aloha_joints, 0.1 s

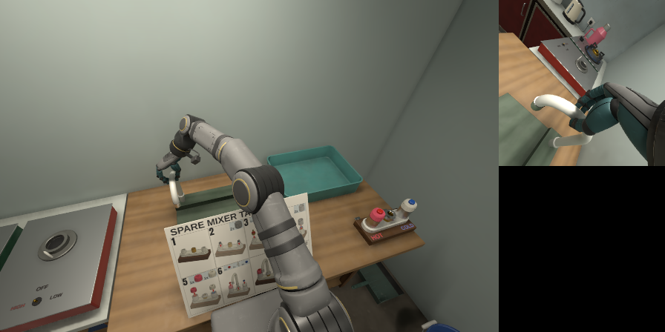R joints -5 53 22 48 19 68 -78, 578 240 233, 3 0 -100, 3 100 0, 15, tips 13 26 104, 21 53 105, 6 54 105. Torso joints 583. Base. Camera 19 134 761, 70 -22 -68, -30 -95 0
[-0.081, 0.932, 0.383, 0.830, 0.325, 1.193, -1.362, 0.19, 0.013, 0.026, 0.104, 0.021, 0.053, 0.105, 0.006, 0.054, 0.105, 0.583, 0.000, 0.000, 0.000]

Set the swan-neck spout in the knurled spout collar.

[-0.080, 0.905, 0.383, 0.767, 0.321, 1.276, -1.325, 0.01, 0.015, 0.045, 0.096, 0.019, 0.043, 0.101, 0.005, 0.043, 0.100, 0.583, 0.000, 0.000, 0.000]
